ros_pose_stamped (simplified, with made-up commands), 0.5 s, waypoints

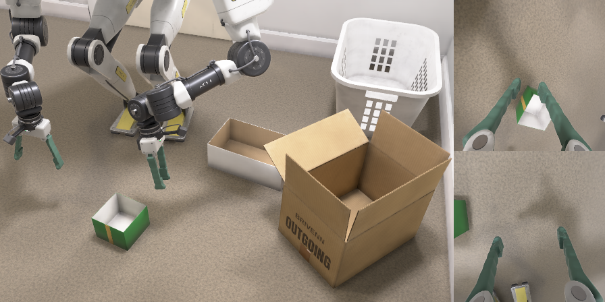R 499 -208 192, 0 -12 -99, 0 -99 12, 124. L 490 196 168, 21 18 -96, 97 5 22, 40. Camera 1455 588 1176, -74 -14 -66, -19 98 0
right_pose: {position: {x: 0.4985, y: -0.2080, z: 0.1925}, orientation: {x: 0.998, y: -0.001, z: 0.000, w: 0.060}}
right_gripper: {position: 0.1240}
left_pose: {position: {x: 0.4899, y: 0.1959, z: 0.1684}, orientation: {x: 0.676, y: 0.724, z: 0.139, w: 0.015}}
left_gripper: {position: 0.0400}

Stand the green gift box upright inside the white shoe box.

right_pose: {position: {x: 0.4986, y: -0.2079, z: 0.1921}, orientation: {x: 0.998, y: -0.001, z: 0.000, w: 0.060}}
left_pose: {position: {x: 0.5175, y: 0.0932, z: 0.1200}, orientation: {x: 0.801, y: 0.583, z: 0.139, w: -0.006}}
